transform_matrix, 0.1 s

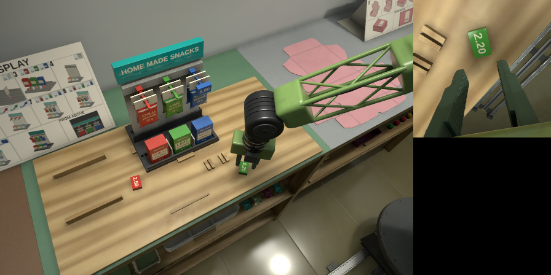R 1000 129 81, 1 -2 -100, -100 -2 -1, 38. Base. Camera 1066 561 806, 8 -57 -82, -98 -21 5
matrix: 0.017 -1.000 0.008 1.000 -1.000 -0.017 -0.023 0.129 0.023 -0.007 -1.000 0.081; gripper: 0.038
base: 0.000 0.000 0.000

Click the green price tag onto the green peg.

matrix: 0.015 -1.000 0.001 0.998 -1.000 -0.015 -0.003 0.130 0.003 -0.001 -1.000 0.079
